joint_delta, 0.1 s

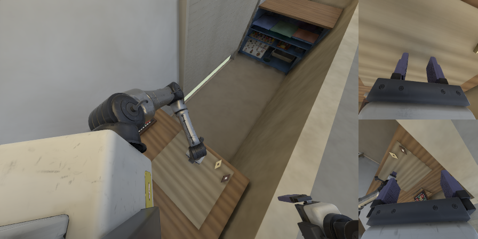R joints 84 29 -79 107 88 -99 78, 480 -80 1244, 0 0 -100, 0 -100 0, 94. L joints 34 47 -88 117 37 -75 -58, 284 189 883, 0 0 -100, 70 -71 0, 44. Torso joints 538. Base. Camera 170 63 1668, 8 46 -88, 99 -16 0

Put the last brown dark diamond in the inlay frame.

L530436517439535481490500 B500500500
